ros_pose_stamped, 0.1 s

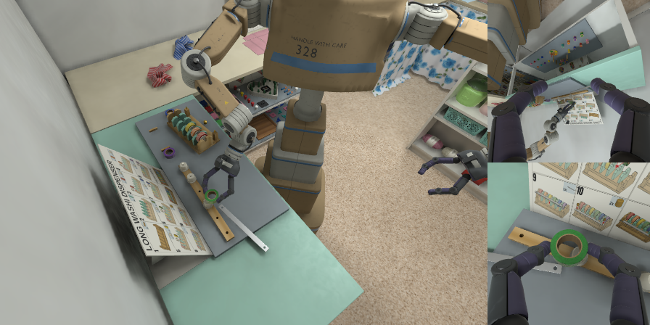R 532 -300 906, 68 -32 -66, -43 -90 0, 42, tips 0 -29 145, 0 29 146. L 407 369 1007, 12 -63 -77, 98 18 0, 57, tips 0 37 146, 0 -36 146. Base. Camera 949 -110 1675, -59 -12 -80, -20 98 0
right_pose: {position: {x: 0.5321, y: -0.2999, z: 0.9059}, orientation: {x: 0.888, y: -0.200, z: 0.405, w: 0.089}}
right_gripper: {position: 0.0421}
right_thumb: {thumb_x: 0.0000, thumb_y: -0.0294, thumb_z: 0.1453}
right_index: {index_x: 0.0000, index_y: 0.0294, index_z: 0.1457}
left_pose: {position: {x: 0.4067, y: 0.3689, z: 1.0072}, orientation: {x: 0.604, y: 0.720, z: -0.219, w: 0.264}}
left_gripper: {position: 0.0568}
left_thumb: {thumb_x: 0.0000, thumb_y: 0.0373, thumb_z: 0.1457}
left_index: {index_x: 0.0000, index_y: -0.0361, index_z: 0.1460}
base: {forward: 0.0000, left: 0.0000, turn_left: 0.000}

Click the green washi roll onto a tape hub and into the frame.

right_pose: {position: {x: 0.5292, y: -0.3220, z: 0.8871}, orientation: {x: 0.879, y: -0.226, z: 0.407, w: 0.105}}
right_gripper: {position: 0.0276}
right_thumb: {thumb_x: 0.0000, thumb_y: -0.0136, thumb_z: 0.1412}
right_index: {index_x: 0.0000, index_y: 0.0065, index_z: 0.1389}
left_pose: {position: {x: 0.4069, y: 0.3689, z: 1.0071}, orientation: {x: 0.604, y: 0.720, z: -0.218, w: 0.264}}
left_gripper: {position: 0.0574}
left_thumb: {thumb_x: 0.0000, thumb_y: 0.0372, thumb_z: 0.1457}
left_index: {index_x: 0.0000, index_y: -0.0357, index_z: 0.1460}
base: {forward: 0.0001, left: 0.0001, turn_left: 0.000}
